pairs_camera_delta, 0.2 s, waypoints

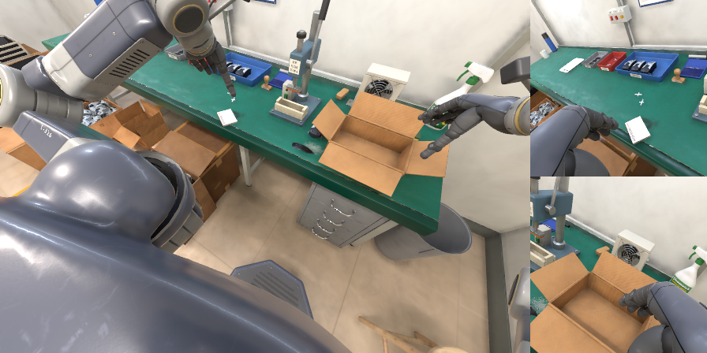R 368 -97 404, -26 36 89, 38 -81 44, 96, tips 15 -12 123, 21 106 124, 4 106 125, -13 107 122, -28 104 102. L -106 -256 461, 22 37 90, 43 79 -43, 96, tips 15 12 123, 21 -106 124, 4 -106 125, -13 -107 122, -28 -104 102. Camera 592, 0 -55 -83

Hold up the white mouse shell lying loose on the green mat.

R: position x=+0 y=+21 z=+32 rotation rx=+0.1 ry=+0.0 rz=+0.0 | L: position x=+0 y=+21 z=+31 rotation rx=+0.1 ry=+0.0 rz=+0.0
